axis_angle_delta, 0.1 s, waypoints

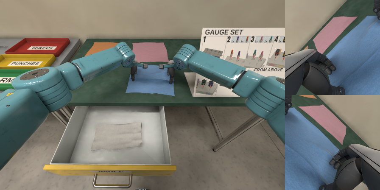R 686 -153 865, 1 0 -100, 100 -7 1, 55, tips 15 10 124, 21 80 125, 4 80 125. L 702 49 866, 2 0 -100, -100 7 -2, 46, tips 15 -17 125, 21 -78 126, 4 -78 125. Base. Head 0 49. Camera 165 0 1311, 66 0 -75, 0 -100 0

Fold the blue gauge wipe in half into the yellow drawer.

right position: 0.4 -0.2 -0.2; rotation: -0.04 -1.00 0.01 0.1; gripper: 1.4; thumb: 0.2 3.2 -0.6; index: -0.1 -1.7 -0.3; middle: 0.0 -0.9 -0.2
left position: 0.2 0.0 -0.2; rotation: 0.87 0.48 -0.10 0.1; gripper: 5.2; thumb: -0.1 0.6 0.0; index: 0.0 0.1 -0.1; middle: 0.0 0.2 0.0
base: 0.0 0.0 0.0
head: -0.5 0.0
